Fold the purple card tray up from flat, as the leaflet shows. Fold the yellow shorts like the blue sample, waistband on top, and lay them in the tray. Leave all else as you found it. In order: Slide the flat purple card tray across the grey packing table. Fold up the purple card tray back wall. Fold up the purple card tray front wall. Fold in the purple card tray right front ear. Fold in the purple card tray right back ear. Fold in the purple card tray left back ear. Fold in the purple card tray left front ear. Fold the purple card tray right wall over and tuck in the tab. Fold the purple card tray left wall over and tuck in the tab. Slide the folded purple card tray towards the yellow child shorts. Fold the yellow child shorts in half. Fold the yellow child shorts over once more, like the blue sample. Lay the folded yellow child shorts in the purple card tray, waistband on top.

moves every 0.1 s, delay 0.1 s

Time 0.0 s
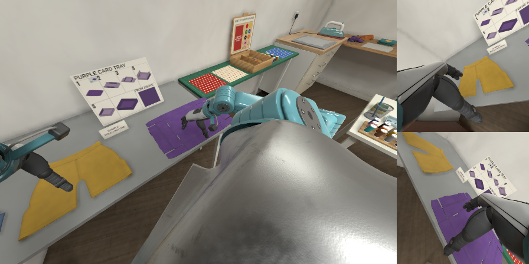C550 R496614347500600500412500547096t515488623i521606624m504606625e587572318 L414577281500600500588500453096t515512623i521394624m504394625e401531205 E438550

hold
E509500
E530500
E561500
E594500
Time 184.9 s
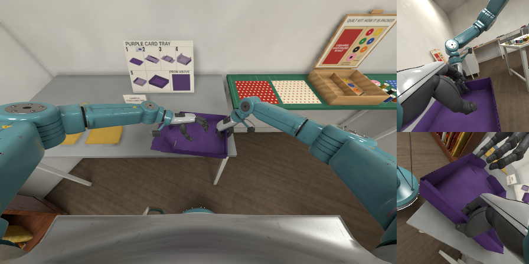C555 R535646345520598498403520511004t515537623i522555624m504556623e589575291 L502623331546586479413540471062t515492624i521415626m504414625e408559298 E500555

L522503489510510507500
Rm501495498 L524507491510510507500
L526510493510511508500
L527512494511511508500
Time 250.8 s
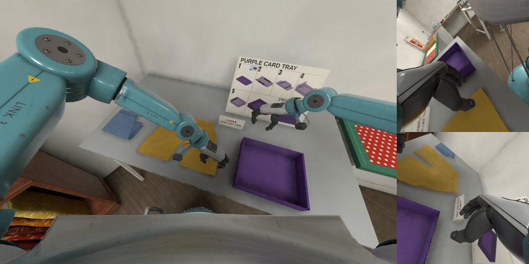C555 R570618342500600500424500566047t515516625i521578626m504579626e625548270 L515630301500600500403500526047t515484624i521422625m504422625e439534308 E500555

L523500489500503500500 B509514515
L522500489500503500500 B509513515
L521500489500503500500 B508513514
L521500489500503499500e516506498 B507513514
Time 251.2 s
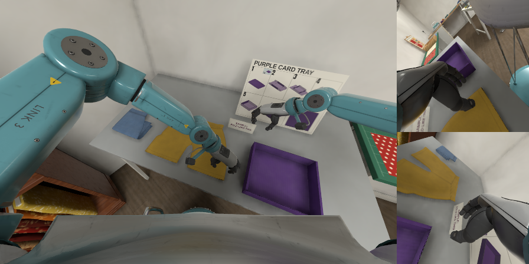C555 R570618342500600500424500566047t515516625i521578626m504579626e624548271 L526630295499600500405499531047t515484624i521422625m504422625e450534307 E500555

L520500489500503499500e517505497 B507512514
L519500489500503500500e518503496 B507511513
L519500490501503500500e517503496 B507511512
L518500489500502500500 B507511512
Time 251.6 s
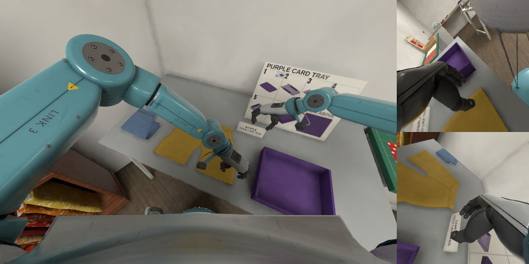C555 R570618343500600500424500566047t515516625i521578626m504579626e624548271 L534630291500600500406500535047t515484624i521422625m504422625e458537306 E500555

L516499490500502500500 B507511512
L515499490500503500500 B506510511
L515500490 B505509510
L514501491500502500500 B505509510
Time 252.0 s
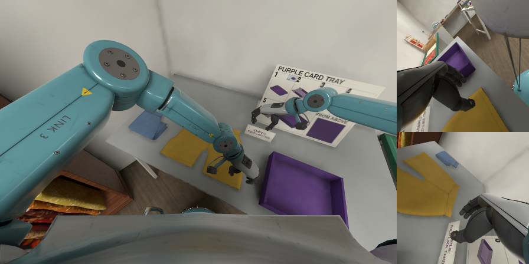C555 R570618342500600500424500566047t515516625i521578626m504579626e625548270 L541629287500600500408500538047t515484624i521422625m504422625e463537304 E500555

L513500492 B505508509
L512500493500502499500 B505508509
L512500493 B505507508
L510500493500502500500 B504506507
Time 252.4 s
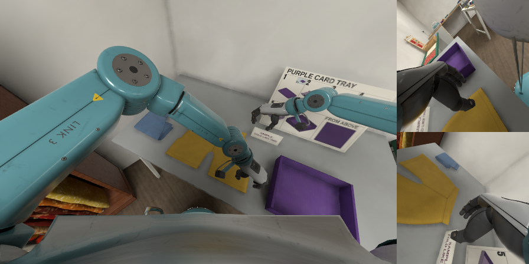C555 R570618342500600500424500566047t515516625i521578626m504579626e625548270 L546630283500600500409500541047t515484624i521422625m504422625e468539302 E500555

L509500494 B503506506
L508500494500501500500 B503505506
L506500495500501500500 B503504505
L506500496 B503504504
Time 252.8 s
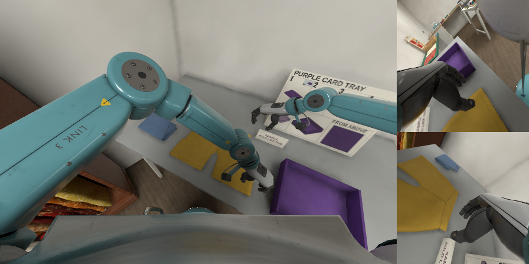C555 R570618342500600500424500566047t515516625i521578626m504579626e625548270 L550630281500600500410500543047t515484624i521422625m504422625e472540301 E500555

L505500497500501500500 B502503503
L503500498 B501502503
L502500498 B501502502
L502500498
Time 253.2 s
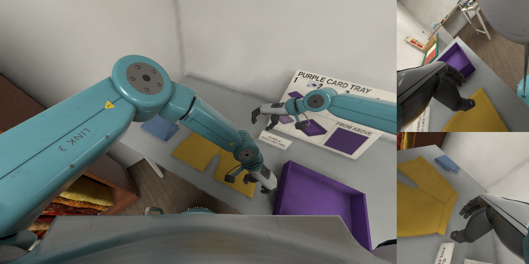C555 R570618342500600500424500566047t515516625i521578626m504579626e625548270 L552630279500600500410500544047t515484624i521422625m504422625e473541300 E500555

hold
hold
R499514499501499501500t500502500i500498500m500498500 L501507499
R497528499501497502500t500504499m500498499 L501514499501499501500e502514498
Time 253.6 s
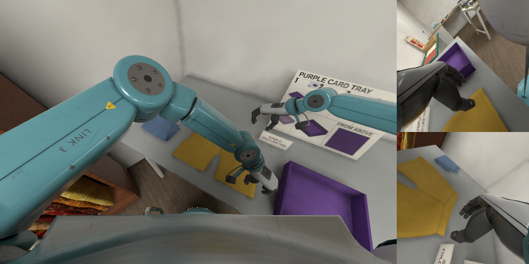C555 R570618342500600500424500566047t515516625i521578626m504579626e625548270 L552630279500600500410500544047t515484624i521422625m504422625e474540300 E500555

R497535499502496502500t501508499i500495499m500497499 L502517500e500520498
R497535499502497502500t500501500i500499500 L502516500500499501500e500520498
R497535498502497503500m500499500 L502516499500499501500e500519497
R497533498502497503500 L502516499501499501500e500519496
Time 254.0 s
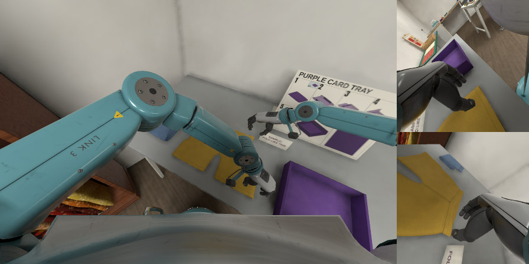C555 R569631342498600502422497562038t516521624i521574625m504576625e622554272 L553636279498600500410498543047t515484624i521422625m504422625e474548299 E500555

R499525499t500498500 L502515500e499517496
R500517499 L500514500e498516497
R500513500 L499513500e498515497
R500512500 L500512500e498515497
